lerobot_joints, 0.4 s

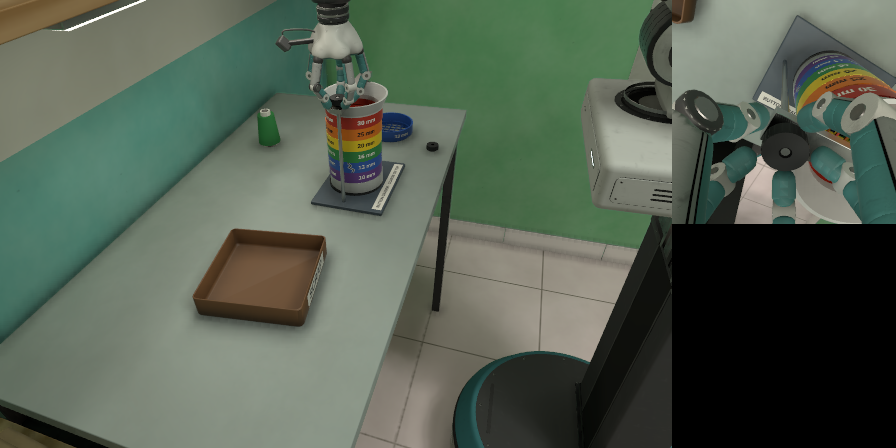R joints 1 29 93 0 58 115, 632 -10 274, 0 0 -100, -44 -90 0, 42, tips 0 -30 147, 27 -9 146, 17 23 147, -17 23 147, -27 -9 147. Torso joints 866. Camera 317 868 671, 29 -74 -61, -95 -32 -6
{"j1.pos": 1.2, "j2.pos": 29.1, "j3.pos": 92.6, "j4.pos": 0.2, "j5.pos": 58.3, "j6.pos": 115.0, "grip.pos": 27, "thumb_x.pos": 0.0, "thumb_y.pos": -29.8, "thumb_z.pos": 146.8, "index_x.pos": 27.2, "index_y.pos": -9.1, "index_z.pos": 146.2, "middle_x.pos": 16.7, "middle_y.pos": 22.8, "middle_z.pos": 146.5, "ring_x.pos": -17.1, "ring_y.pos": 23.4, "ring_z.pos": 146.5, "little_x.pos": -27.3, "little_y.pos": -8.6, "little_z.pos": 146.8, "t1.pos": 865.5}

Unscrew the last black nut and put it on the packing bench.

{"j1.pos": 1.2, "j2.pos": 29.0, "j3.pos": 92.8, "j4.pos": 0.2, "j5.pos": 58.3, "j6.pos": 164.0, "grip.pos": 27, "thumb_x.pos": 0.0, "thumb_y.pos": -29.8, "thumb_z.pos": 147.3, "index_x.pos": 26.5, "index_y.pos": -9.0, "index_z.pos": 146.1, "middle_x.pos": 16.9, "middle_y.pos": 23.1, "middle_z.pos": 146.7, "ring_x.pos": -17.2, "ring_y.pos": 23.7, "ring_z.pos": 146.6, "little_x.pos": -27.2, "little_y.pos": -8.5, "little_z.pos": 146.9, "t1.pos": 865.5}
